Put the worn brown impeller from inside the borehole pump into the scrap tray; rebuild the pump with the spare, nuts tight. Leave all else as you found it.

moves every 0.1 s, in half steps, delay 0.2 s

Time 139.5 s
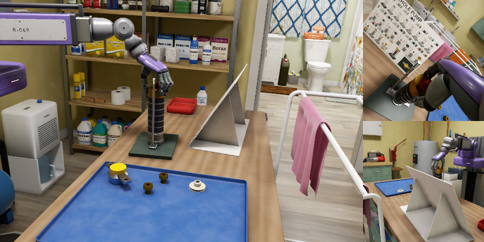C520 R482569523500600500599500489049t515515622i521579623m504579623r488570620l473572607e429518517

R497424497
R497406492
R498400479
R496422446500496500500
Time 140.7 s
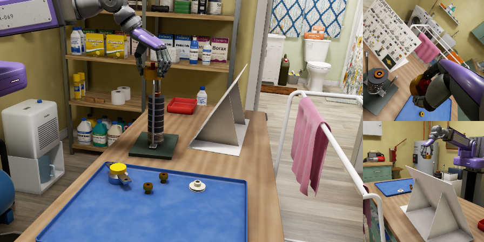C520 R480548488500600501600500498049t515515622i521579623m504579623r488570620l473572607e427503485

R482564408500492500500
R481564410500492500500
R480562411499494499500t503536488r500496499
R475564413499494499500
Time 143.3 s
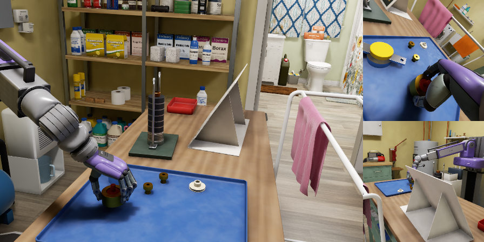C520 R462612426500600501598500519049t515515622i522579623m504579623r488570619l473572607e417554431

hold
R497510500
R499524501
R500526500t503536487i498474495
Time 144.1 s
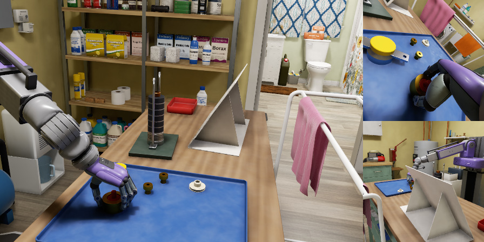C520 R462617426500600500598500519049t515515622i522579623m504579623r487569619l473572607e417558431

R500496500
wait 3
R497498500t502531491i498478497m501488498
R497502500t501514497i499491499m500495499r500499500
R499502499503500500500t500499500i501500500m500500499r500501500
Ri501500500m500501500l500501500
R499502499504500501500t500499500i501500500r500501500l500502500
Ri499500500m500501500r500501500
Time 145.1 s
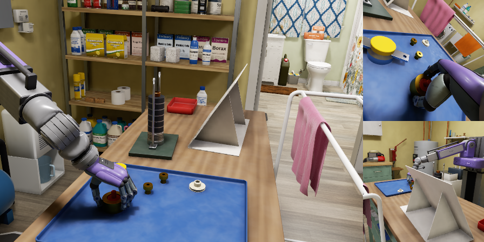C520 R462617426500600502598500519053t516513623i522581623m504581623r487570619l473572607e417559431

R500500500503500500500t500498500i499502500m500502500r500503500l500503500
R500496500503500500500t500494499i499505500m500506500r500507500l500506499
R500480500500500500500t500491499i499509500m500508500r500514500l500511498
R499462501496500499500t499494499m500507500r500515500l500513497
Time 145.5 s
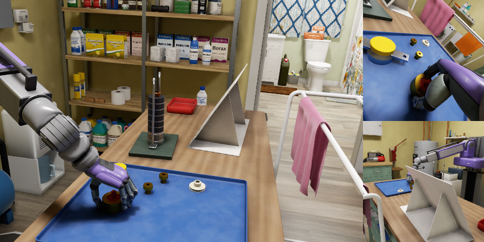C520 R462617426499600504598500519058t516511622i522584623m504584623r487573619l472576607e417559430

R497446503496500499500t499498500i500503500m500503500
R497438503496500499500t500501500i500499500m500499500
R499444501t500502500i500497500
R499456501
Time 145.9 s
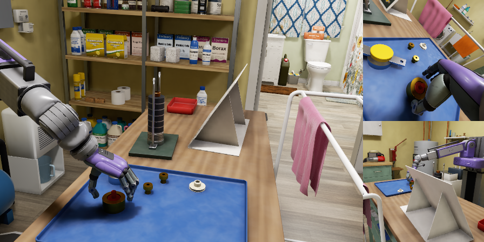C520 R462609426500600501598500519070t515505622i521591623m504590623r487588619l472588605e417553431

R499474501i500499500
hold
hold
hold
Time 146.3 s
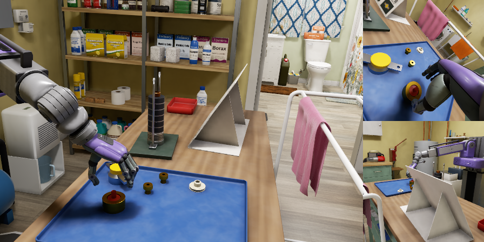C520 R462601427500600500598500519066t515507622i521588623m504588623r487588619l472589604e416546432

hold
hold
R499500499
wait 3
Ri500501500m500499500
Rt500496501i498505499m500489499r500495500l500499500
Rt500490501i497510498m500470490r500478496l501485503
Rt500486500i495513496m501458476r502453478l505464497
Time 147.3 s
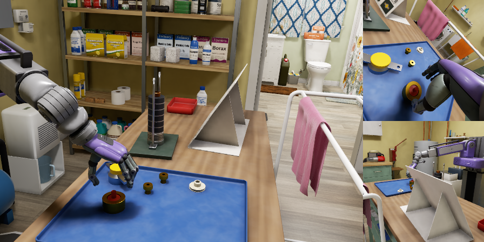C520 R462602426500600501598500519066t515507622i521589623m504588623r487588619l472589604e416546432

Rt500487500i496511497m502461468r503454469l508451479
Rt500492499m502477475r503467464l508460469
Rr501488482l505479471
Rm501497494r501497494l502494486
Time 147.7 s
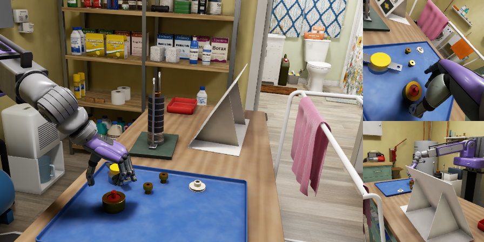C520 R462602426500600501598500519065t515492622i516602619m505542597r489540596l478545596e416546432

Rr501499497l502498494
R504494504500504500500t500504500i500497501r501498495l502499495
R514484508501510499500t501507500i500494502
R530470515504518496500t501510500i500491502r500499497
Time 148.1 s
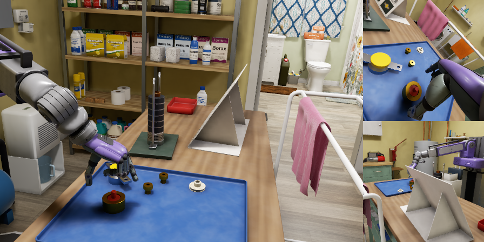C520 R462602426500600501598500519064t515491622i516603619m506536587r491532582l481533574e416546432

R544456523507526493500t500511500i500490502
R554446530511532491500t500511500i500491502
R556442537511534491500t500505500i500496501
R555440544510536490500t500503500i500496501
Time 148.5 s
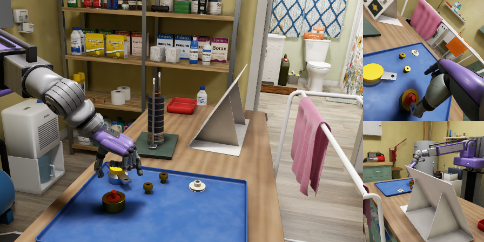C520 R469595430503600504600497504047t515502622i516593621m506536587r491531578l482532570e420540438

R551440551510536490500i500496501
R548440557511538488500t499502500
R544440561513536490500t500498500i500497500
R538440567511536491500t500507500i500489501m500499498r500500498l501500499
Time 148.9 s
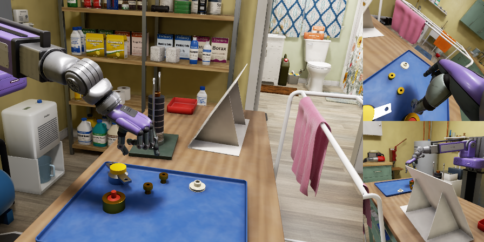C520 R481583440511599510597491479040t515507622i516587623m506536587r491531578l482532570e426532450

R531440571511536491500t500499500i499500500m500500499r500500499l500500501
R527440579510538490500t500501500i499500500l500500501
R520440583510538490500i500506499m500501501
R512440586513536490500
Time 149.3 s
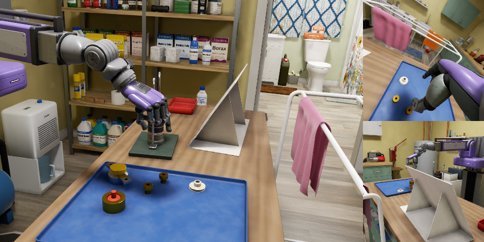C520 R489571454520597513588488454035t515509622i515582623m507536586r491531578l482532570e429524467

R505440588513536490500
R499442588511536491500i500501500
R493440591511538491500
R489442589513538490500
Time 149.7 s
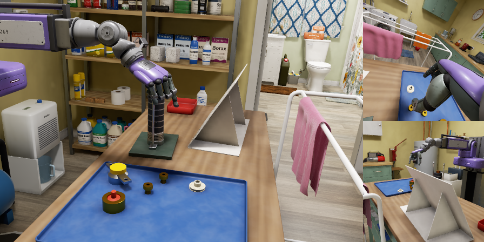C520 R492559471530595514572487432038t515508622i515586622m507537587r491531578l481532571e429516487

R485448591513536490500
R479460594513536493500
R472472595513536493500
R464486593513536493500
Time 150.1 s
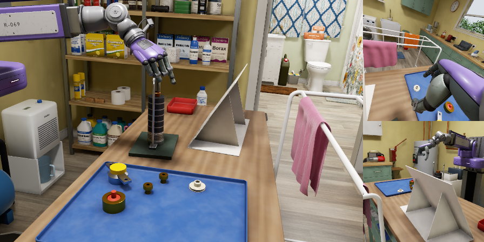C520 R490547490540591512551489415038t515508622i515587622m507537587r491531578l481532571e428508507

R455494590513536493500
R449498585513536493500
R446502576513536493500
R449522565511532494500
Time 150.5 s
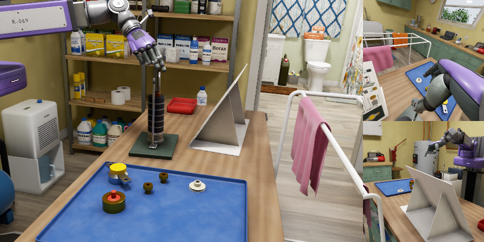C520 R482544509548588508526494404038t515508622i515587622m507537587r491531578l481532571e423507526

R460554550508524497500
R475568532506516500500
R488560513
R496538502501502501500
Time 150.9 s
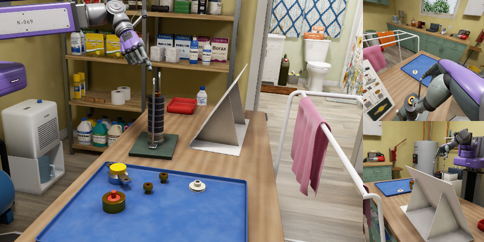C520 R474551522553585503506499400038t515508622i515587622m507537587r491531578l481532571e419514538

R499518499
hold
hold
hold
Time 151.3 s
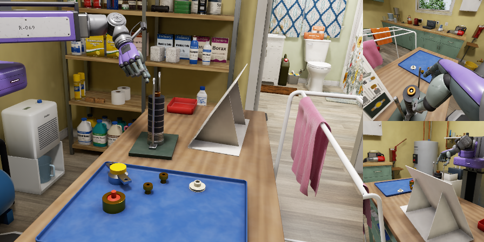C520 R473558523553585502504500400038t515508622i515587622m507537587r491531578l481532571e419518539

hold
hold
R498498496
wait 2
R499498499
hold
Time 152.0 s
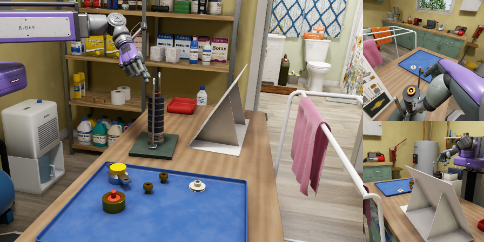C520 R473558522553585502504500400038t515508622i515587622m507537587r491531578l481532571e419518538

hold
R501516499
R506534497
R508552497
R513558498
R518552498
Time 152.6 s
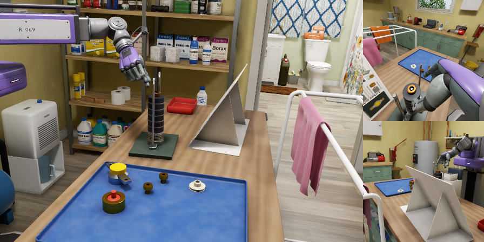C520 R474562522553585502504500400038t515508622i515587622m507537587r491531578l481532571e420521538

R524540498
R524528498
R518520498
R510510498
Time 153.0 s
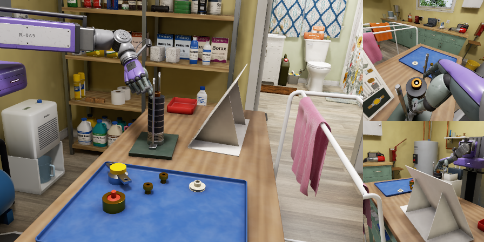C520 R479573522553585502504500400038t515508622i515587622m507537587r491531578l481532571e425530539

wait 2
R499498499
hold
Rt500503500i500491500
Rt500505500
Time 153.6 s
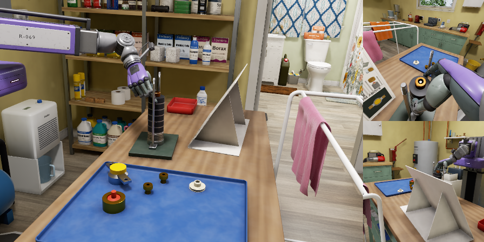C520 R480575522553585502504500400038t515508622i515587622m507537587r491531578l481532571e426531539

hold
Rt500502500i500498500
Ri500494500m500499499l501500500
Rt500506499i500490500m500498496r500499497l501500497
Rt501511499i501486500r500499496l502499496
Rm500498496r500499496
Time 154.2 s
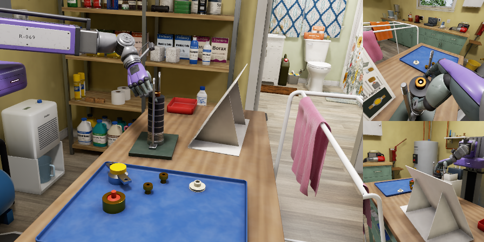C520 R480575522553585502504500400032t515511622i515579623m507536586r491531578l482532570e426531539

Rt500513498i501484498m500498496r500499496l502500496
Ri501485498m500498496r500499496l502500496
Rm500499496r500499496
Rm500499496r500499496l501499496
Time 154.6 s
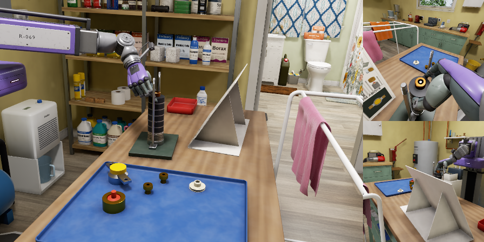C520 R480575522553585502504500400029t515511622i515577623m507534581r492530573l483531565e426531539

Rm500499496r500499496l500499496
R499496499m500499496r500499496
R499480499m500499496r500499496l500500498
R499460499m500500496r500500496l501501498
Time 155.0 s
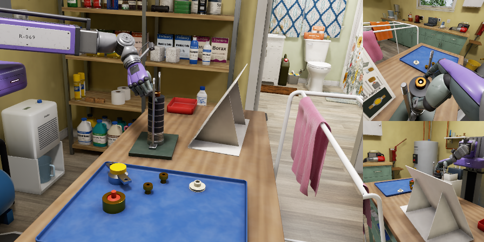C520 R480574522553585502504500400028t515512622i515578623m507532576r492528569l483530560e426531539

R500438497
R500420497
R500404497i502485499m500501498r500500497
R501394493
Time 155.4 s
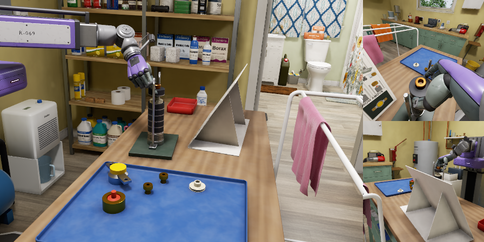C520 R480563522552585502504500400028t515512622i515578623m507532572r492528566l483531557e426522539

R518404467
R537432438
R553468415
R562498404
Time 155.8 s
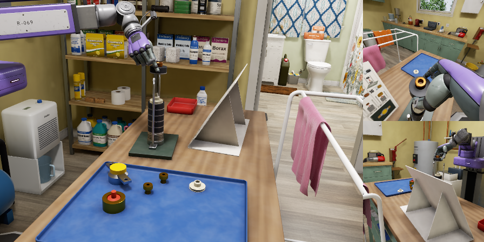C520 R484545517552585502504500400028t515512622i515578623m507533570r492528565l483531557e430507534

R566516400
R564526401
R559538404500498497500
R557548405
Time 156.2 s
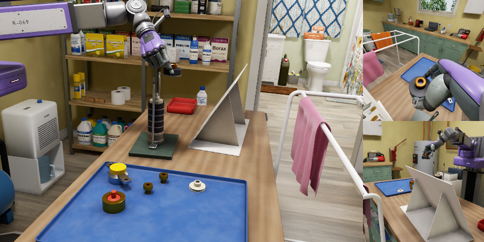C520 R497547498552585503504500400028t515512622i515578623m507533570r492528565l483531557e442509519

R553560410
R553568415
R551570418
R551572418
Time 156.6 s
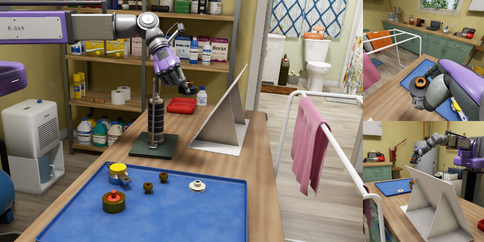C520 R509559480553585503505500400028t515512622i515578623m507533570r492528565l483531557e453518504

R549572417
R548572418
R549572420
R549574420
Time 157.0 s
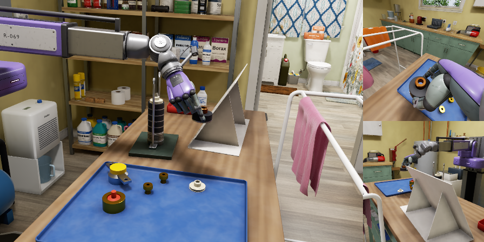C520 R520573463553585503505500400028t515512622i515578623m507533570r492528565l483531557e463531490

R549572420
R549574420
R546580425
R540586435
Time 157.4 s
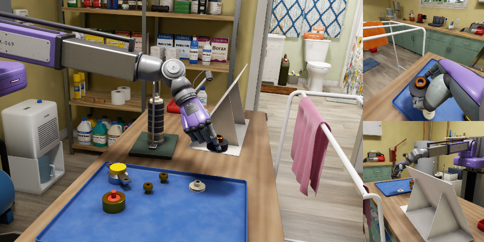C520 R530588447553585503505500400028t515512622i515578623m507533570r492528565l483531557e474544477

R526588456
R512588473
R504574487
R500554497
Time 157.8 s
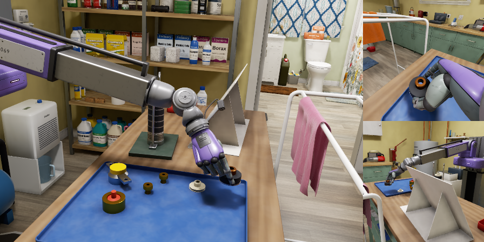C520 R537606437553585503505500400028t515512622i515578623m507533570r492528565l483531557e481559468

R497528500
hold
hold
hold
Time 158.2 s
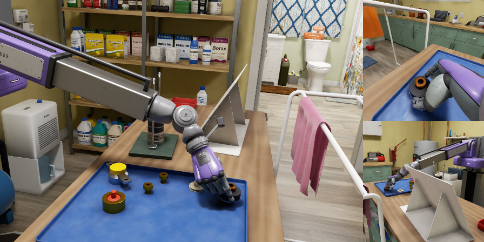C520 R537614437553585503505500400028t515512622i515578623m507533570r492528565l483531557e482566467

hold
hold
R499496501
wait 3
R497506500
R497514500
R497518500
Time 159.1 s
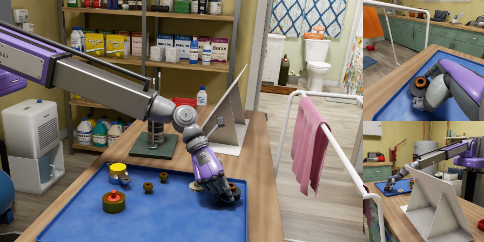C520 R537614437553585503505500400028t515512622i515578623m507533570r492528565l483531557e482566468

R499512499
R499506499
hold
hold
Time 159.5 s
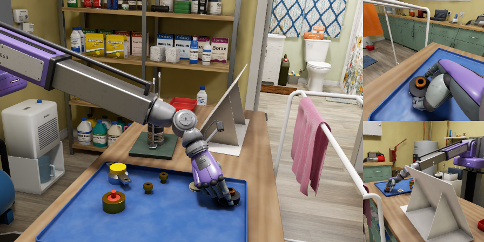C520 R537617437553585503505500400028t515512622i515578623m507533570r492528565l483531557e482569468

Rt500506499i500492499r500500499
R497498500500500497500t499500500i499500500r500500501l501500500
Rt500499500i500501500r499500500l499500500
R496498499500500497500r500500499l499500500
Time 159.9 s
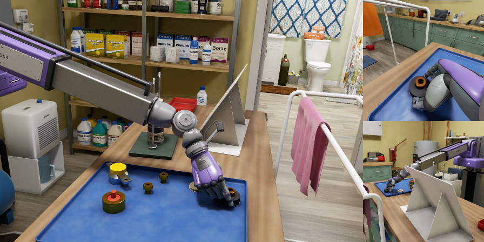C520 R537617437554584503505500400029t515512622i515579623m507533570r492528565l484531557e482569468

R499500499500500497500t500499500i501500500r500500499l500500501
R499496499t499498500l501500500
R499484499t499495500i500505500m500500501r500500501l501500501
R497468500t500494499i500508499m500501508r499501506l500500506
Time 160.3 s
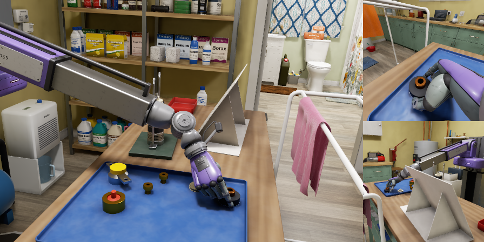C520 R537617437555584503505500400032t515510623i516581623m507533570r492528565l483531557e481570468

R496454499500500503500t500497499m500502509l500500505
R492446500500500506500t501500500i500503500m500502509r500500506l499501509
R482442499t500502500m499502508r500502507l500501505
R475444501m499502507
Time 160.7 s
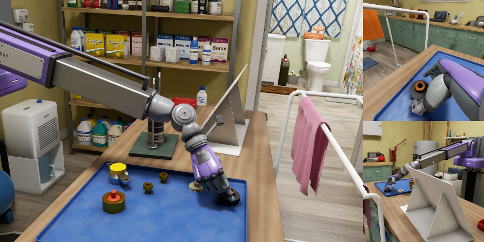C520 R536611437554584503505500400041t515505622i515588622m507534578r492529570l483531561e481565468

R473454499m500501506r499502504l500501502
R479466499m500501503r499501502l500501505
R487482499
Rl500501502
